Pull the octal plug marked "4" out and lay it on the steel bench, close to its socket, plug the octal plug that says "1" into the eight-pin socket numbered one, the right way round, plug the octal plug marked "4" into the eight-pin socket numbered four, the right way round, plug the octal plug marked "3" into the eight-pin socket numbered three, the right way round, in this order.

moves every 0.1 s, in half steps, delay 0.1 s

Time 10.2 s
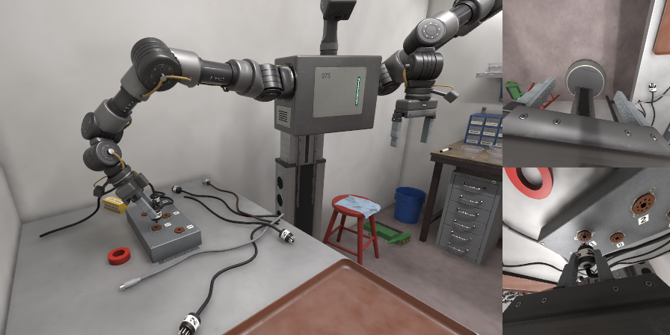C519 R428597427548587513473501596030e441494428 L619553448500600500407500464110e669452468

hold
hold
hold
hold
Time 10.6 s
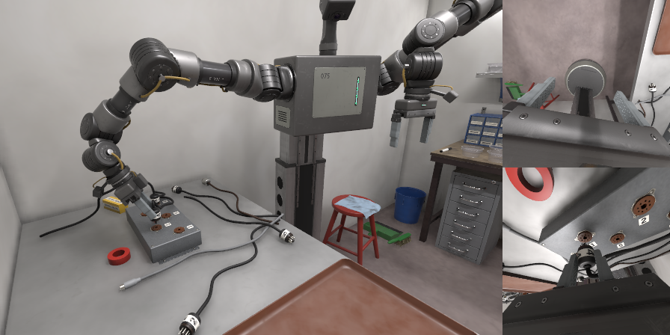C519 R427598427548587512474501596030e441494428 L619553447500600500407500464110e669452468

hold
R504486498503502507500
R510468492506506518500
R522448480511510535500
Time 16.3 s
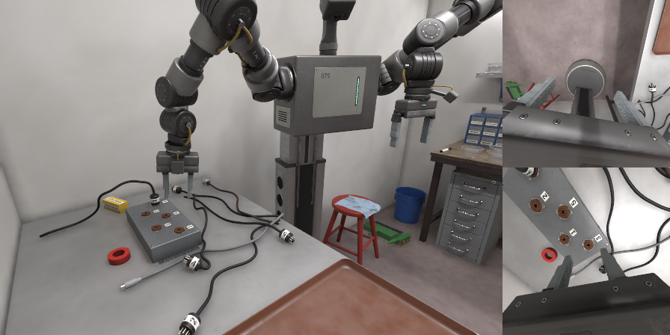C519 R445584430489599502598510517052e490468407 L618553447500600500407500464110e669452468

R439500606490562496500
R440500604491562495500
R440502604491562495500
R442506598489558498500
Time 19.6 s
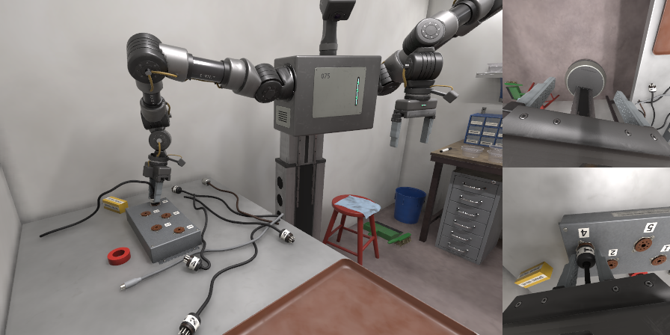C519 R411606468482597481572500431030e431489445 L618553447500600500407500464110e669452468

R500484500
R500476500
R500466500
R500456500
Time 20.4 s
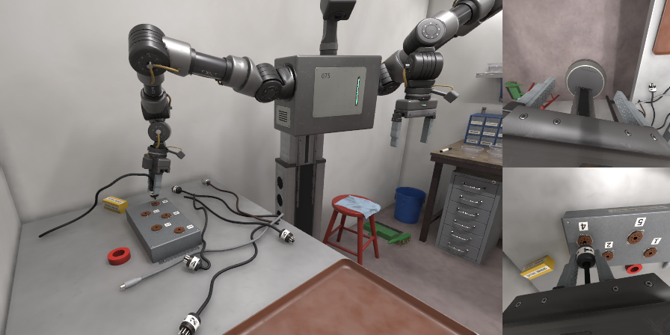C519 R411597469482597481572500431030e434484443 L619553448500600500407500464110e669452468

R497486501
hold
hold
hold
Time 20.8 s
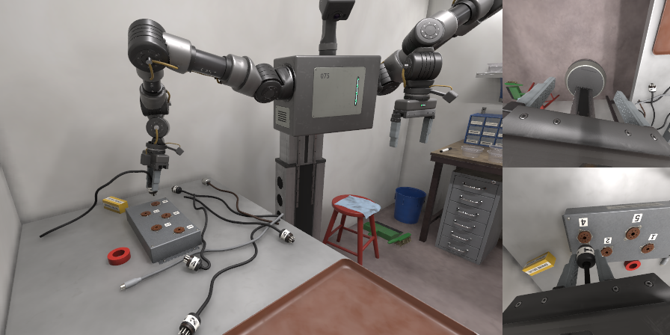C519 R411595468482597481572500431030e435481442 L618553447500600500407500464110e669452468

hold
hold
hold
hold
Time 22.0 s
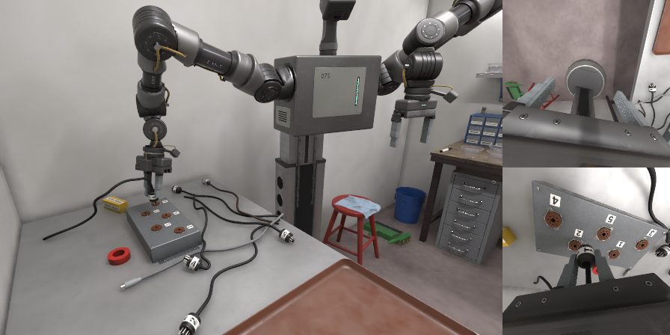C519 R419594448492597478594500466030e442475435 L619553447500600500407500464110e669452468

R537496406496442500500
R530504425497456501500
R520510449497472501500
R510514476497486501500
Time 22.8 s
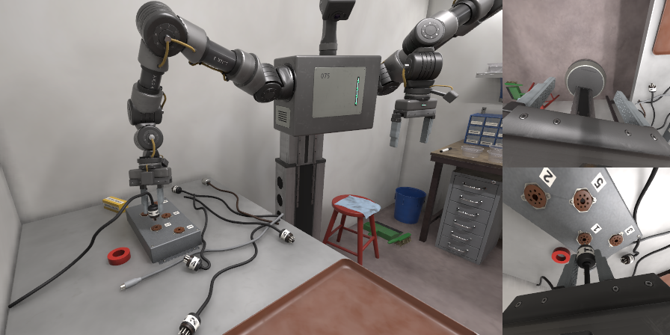C519 R427596427503596474599500511030e448474429 L618553447500600500407500464110e669452468

hold
hold
hold
hold
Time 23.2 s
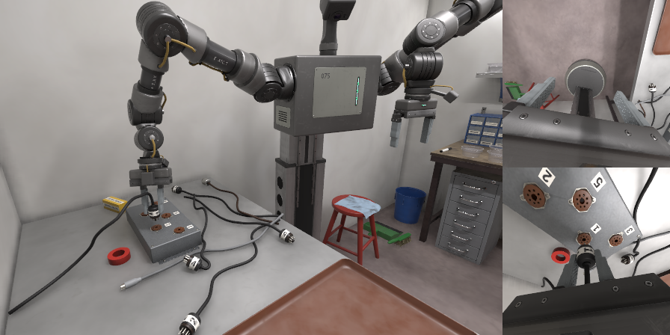C519 R427596427503596474599500511030e448474429 L619553447500600500407500464110e669452468

hold
hold
hold
R500506500500498500500
R499516502
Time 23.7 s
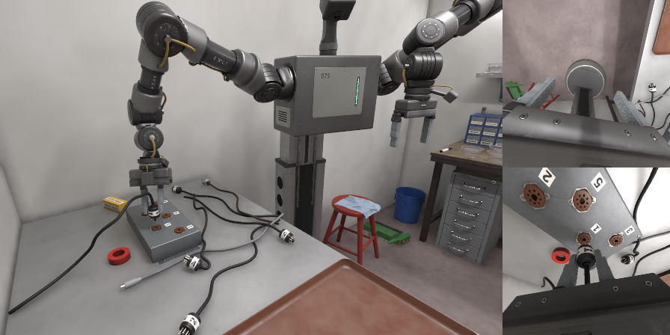C519 R427596427503596474599500511030e448474429 L618553447500600500407500464110e669452468

R499522502
R500520500
R501516498
R502512501
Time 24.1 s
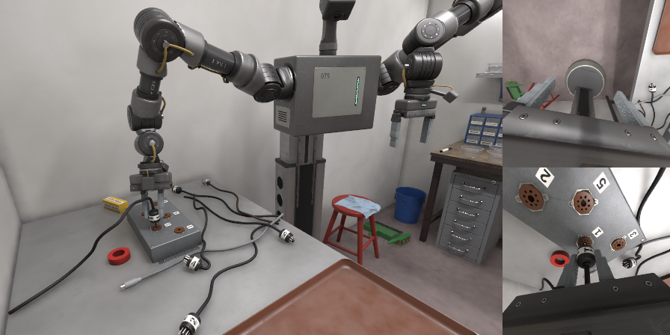C519 R427601427503596474599500512030e446477429 L618553447500600500407500464110e669452468

R502510501
R502510501
R500510500
R502510501
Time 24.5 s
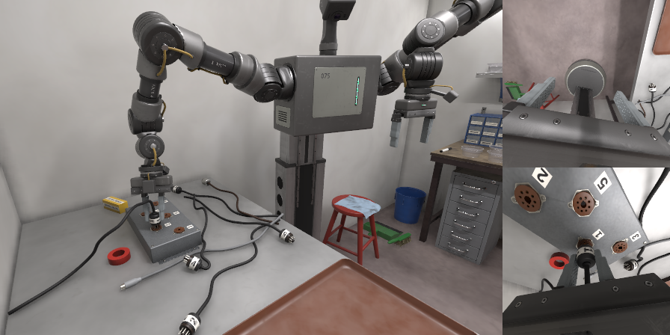C519 R427603427503596474599500511030e445479430 L618553447500600500407500464110e669452468

R502510501
R500510500
hold
R500508500
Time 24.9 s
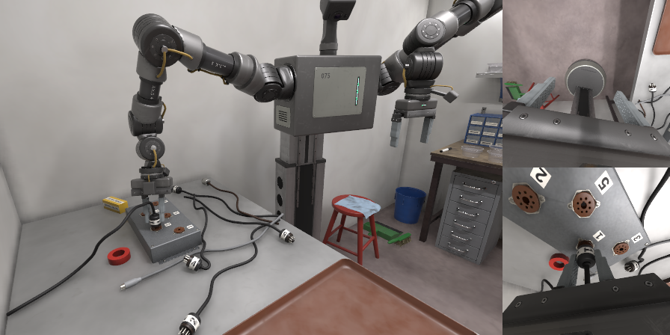C519 R427604427503596473599500512030e444480430 L619553448500600500407500464110e669452468

hold
hold
R500510500
R500516500
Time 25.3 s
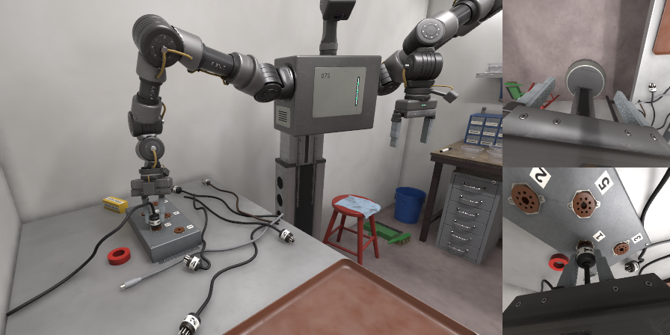C519 R427604427503596473599500512030e444480430 L619553448500600500407500464110e669452468

R500520500
R500522500
R500524500
R500528500
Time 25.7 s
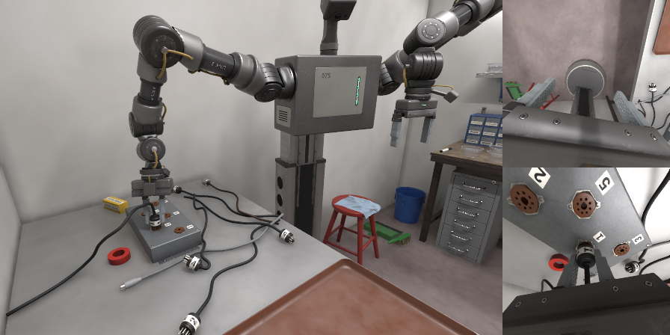C519 R427605427502596473599501512030e444481430 L619553448500600500407500464110e669452467

R500528500
hold
R500516500
R500510500
R500502500
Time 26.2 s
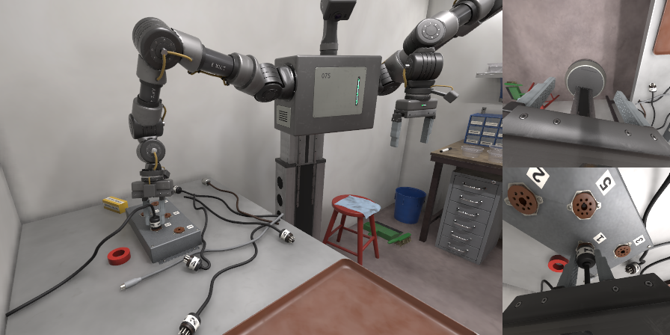C519 R427606427503596473599501512030e443482430 L619553448500600500407500464110e669452467

R500496500
hold
hold
hold
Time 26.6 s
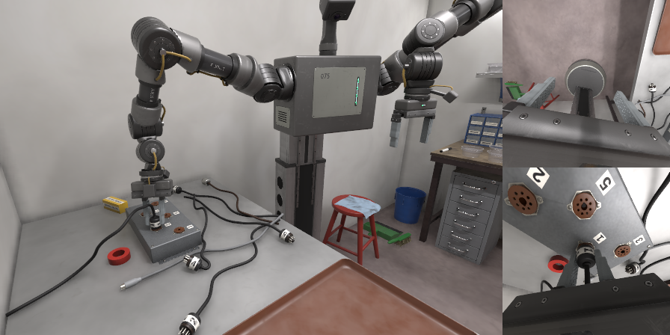C519 R427606427503596473599500512030e444481430 L618553447500600500407500464110e669452468

R500498500500500500522
R500500500
hold
hold
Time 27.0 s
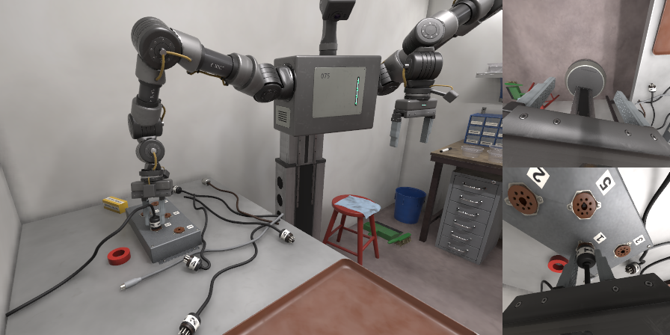C519 R427606427503596473599500512038e444481430 L618553447500600500407500464110e669452468

hold
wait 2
R500494507
R499486513
R499474525
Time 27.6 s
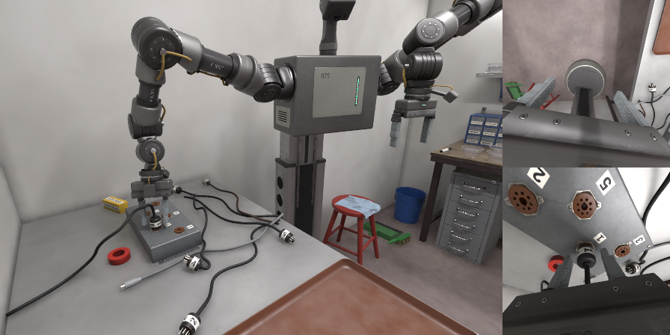C519 R427605427503596474599500512052e444481430 L618553447500600500407500464110e669452468

R498464534
R495460542
R495460542
R497470531
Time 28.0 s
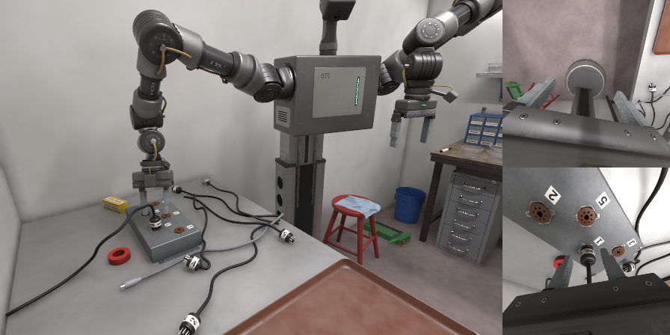C519 R426599433503596474599500512052e444478431 L618553447500600500407500464110e669452468

R497480520
R499490509
hold
hold
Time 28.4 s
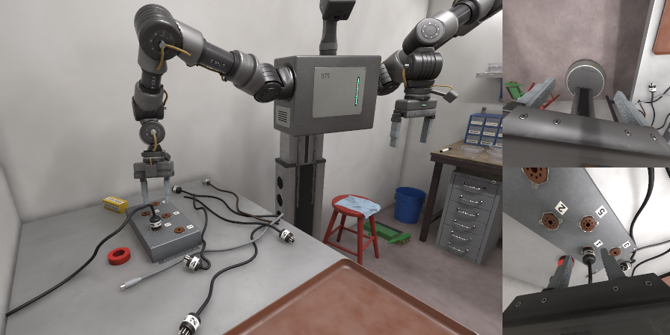C519 R426594438503596473599500512052e445475432 L618553447500600500407500464110e669452468

hold
R499496502 L500496500
R499486502e498484503 L500486500e500486500
R500472500e498468503 L500472500e500472500
R502456501e502456501 L502456501e502458501
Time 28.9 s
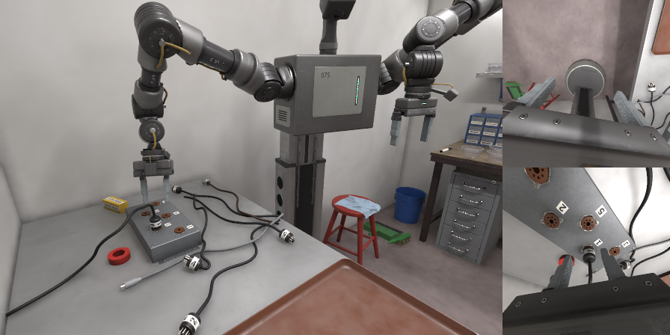C519 R425592438503596474599500512052e445474432 L618551447500600500407500464110e669451468

R502446501e506448499 L501446503e501450506
R502448501e504450498 L500448500e501450503
R500452500e500452500 L500452500e500454500
R500456500e500456500 L500456500e501456498
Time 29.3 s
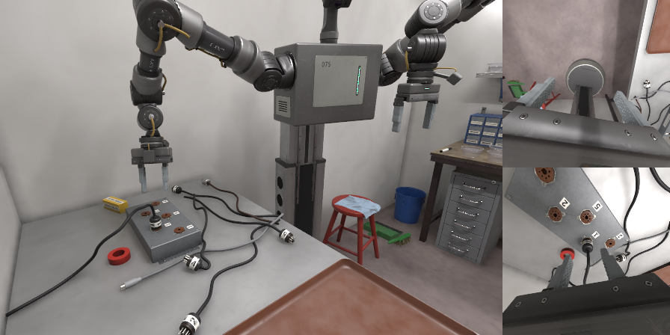C519 R426582438503596474599500512052e446464432 L618541447500600500407500464110e670442469

R500454500e500454500 L500454500e500454500
R500454500e500454500 L500454500e500454500
R499454502e500454500 L502454501e500454500
R499454502e500454500 L502456501e500456500
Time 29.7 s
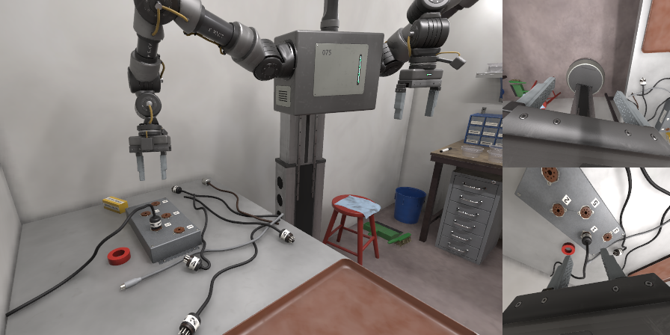C519 R426573438503596474599500512052e446455432 L618532447500600500407500464110e670433468

R500456500e500456500 L500456500e500456500
R500462500e497460501 L500462500e498460496
R500476500e494472501 L500476500e498470492
Re494486501
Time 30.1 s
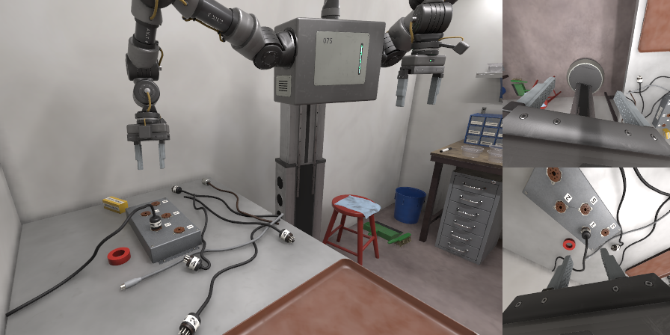C519 R425565438503596474599500512052e445447432 L619523447500600500407500464110e670424468

hold
hold
hold
hold
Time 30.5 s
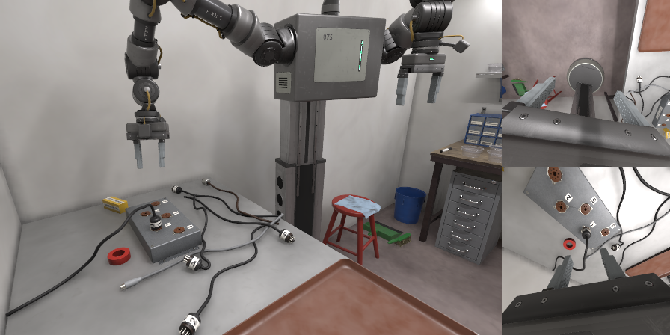C519 R425565438503596474599500512052e444445432 L618523447500600500407500464110e669423467

R512508491509494505492
R523520479518486513500
R539534460524474522500
R550540446528464527500
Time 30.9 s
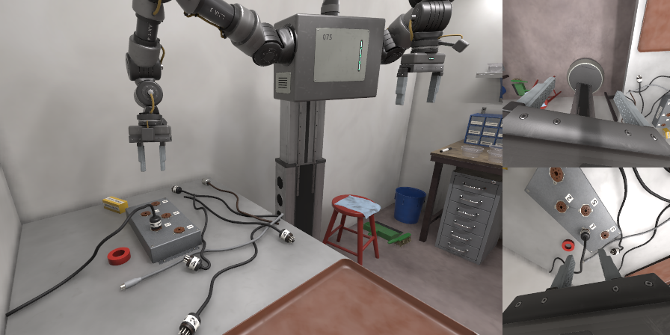C519 R428567436499598481598505518044e448445428 L618523448500600500407500464110e669422468

R562540435526456530500
R568536429523452531500
R570528426523450528500
R570522426524450526500e695556414
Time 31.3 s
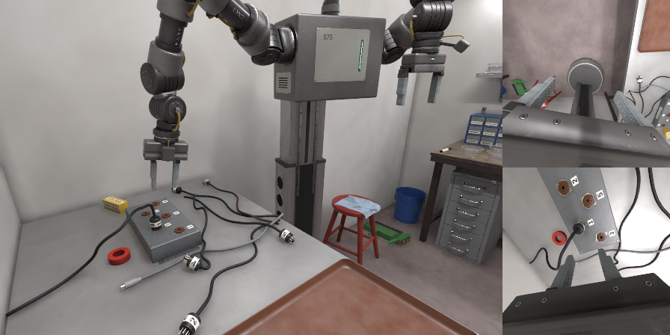C519 R440575422483598495586518548044e469449410 L618523447500600500407500464110e669422467

R569516427524452526500e727576429
R568514429525454527500e744592456
R560516434529458530500e726602489
R548522445532462532500e695612515
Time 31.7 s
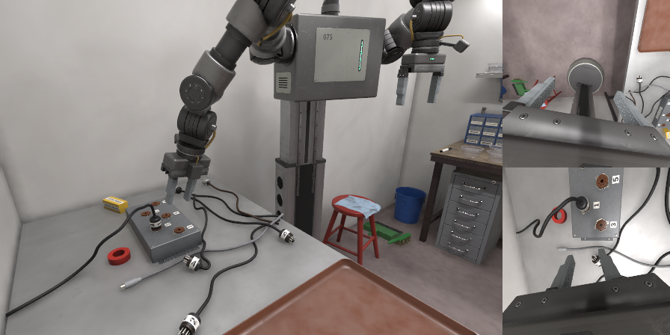C519 R453579408465594503561520576044e511463396 L619523447500600500407500464110e669422467

R532534459532468536500e664630536
R521544470531470541500e640638551
R512554481532476543500e599638557
R507560485533478546500e566630557
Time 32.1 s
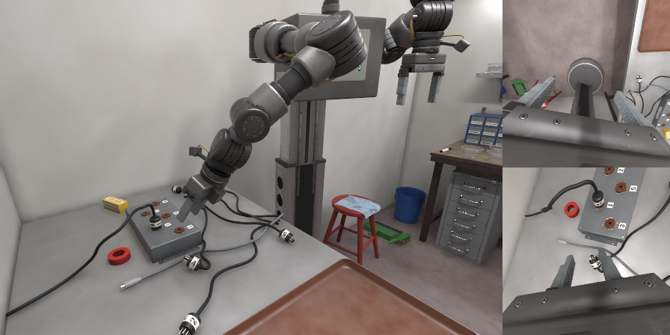C519 R459586400441580513538514591044e546488402 L619523447500600500407500464110e669422467

R504558486533482546500
R505560489533484542500
R503560492527490533500
R503560495519492523500
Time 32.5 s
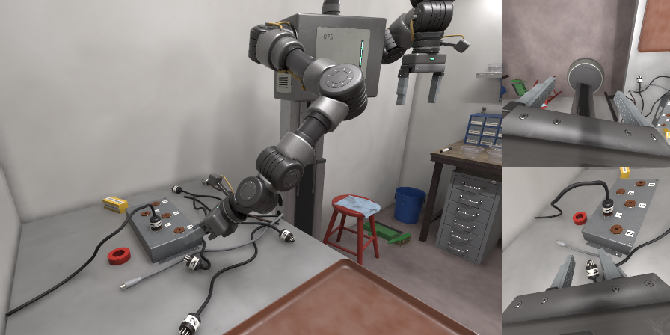C519 R461598397419555520525501597044e554512412 L619523447500600500407500464110e669422467

R499548497509496512500
R500536500
R498518499
hold
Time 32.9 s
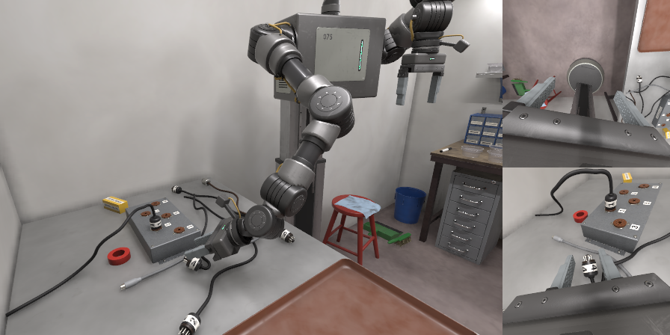C519 R461608397414547522523497597044e550524416 L618523447500600500407500464110e669422467

R500500500
hold
hold
R500504500500500500493
R500512500
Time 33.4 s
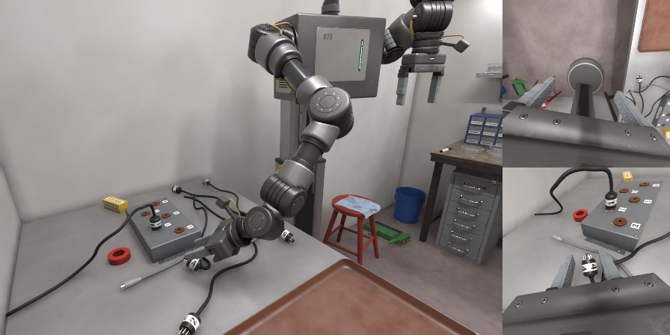C519 R461608397414547521523497597044e550525417 L618523447500600500407500464110e669422467

R497524501
R496534502
R496538502500498500500
R496534502
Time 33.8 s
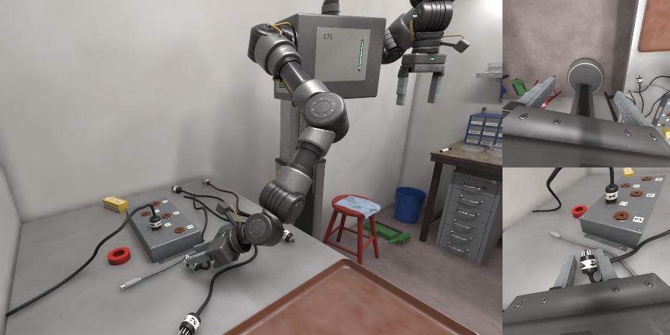C519 R461613397414547521523497597037e547528417 L619523447500600500407500464110e669422467

R497524501
R500514500
R500506500
hold
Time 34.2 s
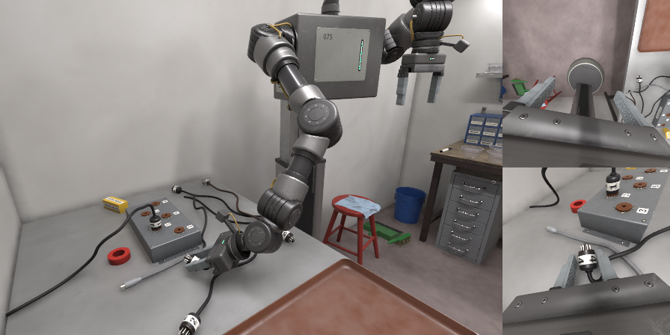C519 R460617397414547521522497597037e544531418 L618523447500600500407500464110e669422467

hold
R500500500500500500492
hold
hold
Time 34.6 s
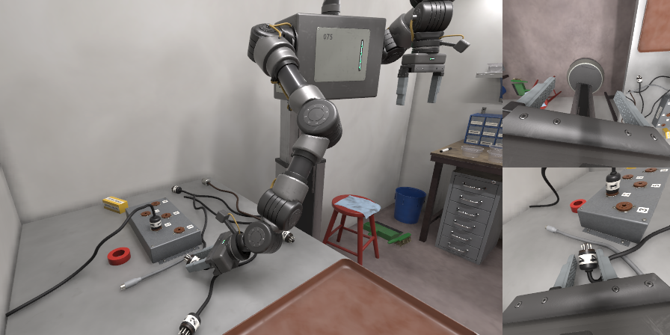C519 R460618397414547521522497597037e544532419 L618523447500600500407500464110e669422467

hold
R499500502
R496504502
R493508503
R492510502
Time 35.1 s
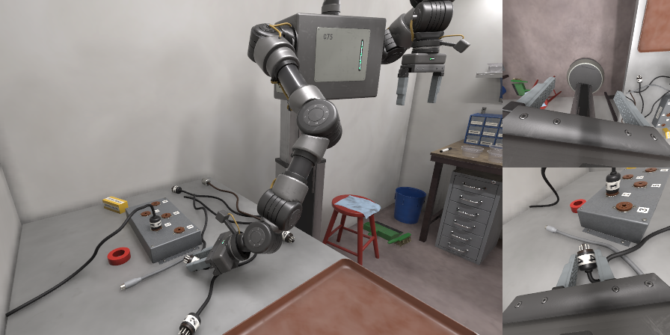C519 R460618397414547521522497598031e544532419 L619523447500600500407500464110e669422467

R489514503
hold
R494510501
R498506499
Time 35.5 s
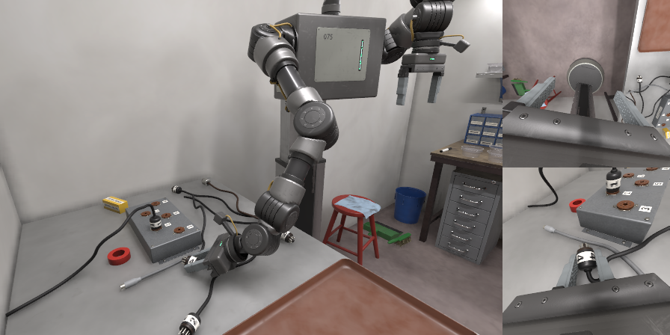C519 R459619398414547521522497597031e542533419 L619523448500600500407500464110e669422467

hold
hold
hold
hold
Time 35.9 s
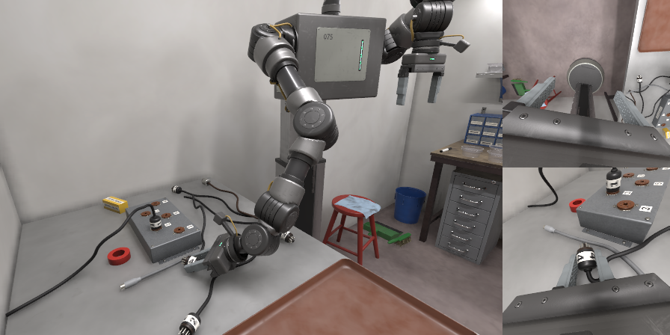C519 R458619398414547521522497597031e542533419 L619523448500600500407500464110e669422467

hold
hold
hold
hold
hold
